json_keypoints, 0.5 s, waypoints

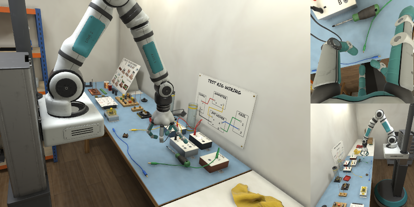R 457 -52 145, 8 2 -100, -94 -32 -8, 44, tips 0 -30 133, 109 -35 133, 17 24 132, -18 24 133, -110 -36 132. Base. Camera -39 -802 665, 47 80 -36, 87 -48 7
{"arm": {"points": [448.2, -53.6, 264.7, 487.4, -41.6, 147.5, 427.3, -62.0, 142.6], "thumb": [0.0, -30.0, 132.7], "index": [108.9, -35.4, 132.8], "middle": [17.3, 24.2, 132.3], "ring": [-17.6, 23.9, 132.8], "little": [-109.5, -35.6, 132.2]}, "base": [0.0, 0.0, 0.000]}

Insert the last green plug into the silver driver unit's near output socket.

{"arm": {"points": [441.1, -50.3, 152.0, 483.3, -49.5, 35.3, 420.0, -50.7, 29.7], "thumb": [0.0, -29.6, 132.8], "index": [112.2, -36.4, 129.5], "middle": [17.3, 24.4, 132.3], "ring": [-17.8, 23.9, 132.7], "little": [-113.0, -36.6, 128.7]}}
